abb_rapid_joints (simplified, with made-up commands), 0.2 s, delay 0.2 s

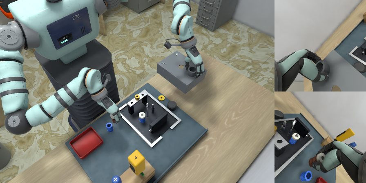R joints 56 38 -60 122 66 -119 121, 439 -67 130, 0 0 -100, 100 -1 0, 20, tips 13 22 104, 18 55 105, 3 56 105. L joints 78 80 -73 109 83 -69 76, 545 290 224, -3 0 -100, -100 0 3, 32, tips 12 -17 104, 17 -61 105, 3 -62 105. Torso joints 251. Base. Camera 864 -262 877, -49 37 -79, 66 75 -5
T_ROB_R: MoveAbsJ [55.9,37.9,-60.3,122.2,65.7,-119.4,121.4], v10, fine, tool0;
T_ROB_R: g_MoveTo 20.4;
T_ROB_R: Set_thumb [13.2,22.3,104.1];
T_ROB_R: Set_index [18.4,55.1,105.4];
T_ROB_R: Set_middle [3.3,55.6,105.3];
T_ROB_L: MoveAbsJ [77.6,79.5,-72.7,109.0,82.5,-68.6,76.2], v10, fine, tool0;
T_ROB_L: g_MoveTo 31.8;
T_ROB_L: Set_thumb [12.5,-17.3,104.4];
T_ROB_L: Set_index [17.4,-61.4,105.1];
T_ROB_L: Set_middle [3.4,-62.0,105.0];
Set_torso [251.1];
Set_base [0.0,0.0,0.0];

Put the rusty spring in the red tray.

T_ROB_R: MoveAbsJ [46.4,54.7,-59.1,131.4,57.6,-105.3,113.2], v400, fine, tool0;
T_ROB_R: g_MoveTo 5.9;
T_ROB_R: Set_thumb [14.7,37.8,99.5];
T_ROB_R: Set_index [17.5,44.7,102.4];
T_ROB_R: Set_middle [3.6,49.2,103.2];
T_ROB_L: MoveAbsJ [77.7,79.4,-72.8,108.8,82.9,-68.8,76.1], v10, fine, tool0;
T_ROB_L: g_MoveTo 17.1;
T_ROB_L: Set_thumb [15.8,-47.3,93.3];
T_ROB_L: Set_index [16.8,-41.5,99.2];
T_ROB_L: Set_middle [3.3,-52.0,102.5];
Set_base [0.2,-0.1,0.0];
